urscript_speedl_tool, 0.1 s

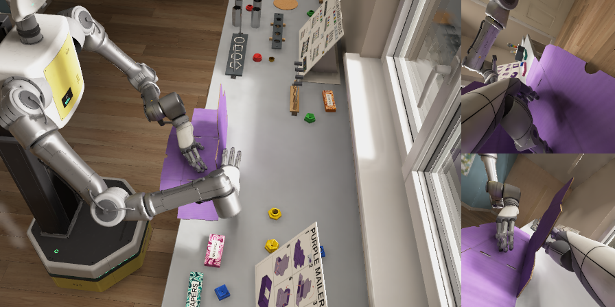R 3 1204 952, -3 90 44, 14 -43 89, 41, tips 30 104 102, 29 156 101, 5 166 110, -19 157 105. L -94 1260 1107, 56 83 -5, -2 8 100, 102, tips 9 8 133, 23 -106 136, 6 -113 135, -11 -113 131. Base. Camera 2056, 1 74 67, 100 -2 0

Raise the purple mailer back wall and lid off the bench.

speedl(in_tool([0.133, -0.004, 0.012, 0.28, 0.55, 0.17]), a=5) # right
rq_move(157) # right
set_thumb([0.000, 0.000, 0.000]) # right
set_index([-0.006, -0.007, 0.019]) # right
set_middle([-0.005, -0.013, 0.015]) # right
set_ring([0.000, 0.000, 0.000]) # right
speedl(in_tool([0.001, 0.005, 0.000, 0.08, -0.57, 0.01]), a=5) # left
rq_move(43) # left
set_thumb([0.000, 0.000, 0.000]) # left
set_index([0.000, 0.000, 0.000]) # left
set_middle([0.000, 0.000, 0.000]) # left
set_ring([0.000, 0.000, 0.000]) # left
set_base([0.000, 0.000, 0.00])
